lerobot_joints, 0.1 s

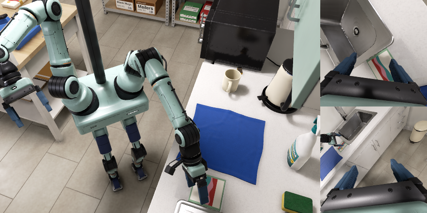R joints 41 -47 1 127 33 60 125, 213 -288 277, 71 18 -68, 7 -98 -19, 94. L joints -32 46 -41 71 14 35 80, 617 131 75, 53 -5 -85, -84 7 -53, 94. Torso joints 326. Camera 880 -133 971, -58 27 -77, 43 90 -1
{"right_j1.pos": 40.6, "right_j2.pos": -47.4, "right_j3.pos": 1.1, "right_j4.pos": 127.0, "right_j5.pos": 32.9, "right_j6.pos": 60.4, "right_j7.pos": 125.0, "right_grip.pos": 100, "left_j1.pos": -32.1, "left_j2.pos": 45.5, "left_j3.pos": -40.7, "left_j4.pos": 70.5, "left_j5.pos": 14.4, "left_j6.pos": 35.1, "left_j7.pos": 79.6, "left_grip.pos": 100, "t1.pos": 325.6}

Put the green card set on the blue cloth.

{"right_j1.pos": 40.6, "right_j2.pos": -47.4, "right_j3.pos": 1.1, "right_j4.pos": 127.0, "right_j5.pos": 32.9, "right_j6.pos": 60.4, "right_j7.pos": 125.0, "right_grip.pos": 100, "left_j1.pos": -32.1, "left_j2.pos": 45.6, "left_j3.pos": -40.5, "left_j4.pos": 70.6, "left_j5.pos": 14.5, "left_j6.pos": 34.6, "left_j7.pos": 79.5, "left_grip.pos": 100, "t1.pos": 325.6}
